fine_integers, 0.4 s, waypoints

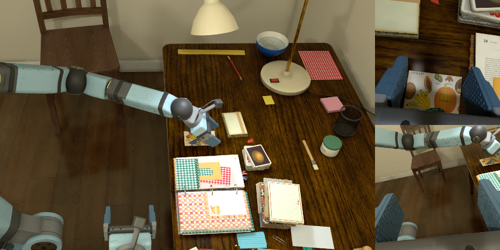R 555 -108 261, -3 100 -7, 100 2 -5, 94. L 836 335 57, 69 -3 -72, -4 -100 0, 70. Camera 612 -672 1169, 9 69 -72, 100 -8 5
55496,-10827,26132,-12657,-12335,-11160,9400,83625,33542,5743,28954,-553,11679,6970

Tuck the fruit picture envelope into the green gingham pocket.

55517,-10803,26105,-12657,-12336,-11153,9400,85201,25569,8927,28538,-329,12851,6567
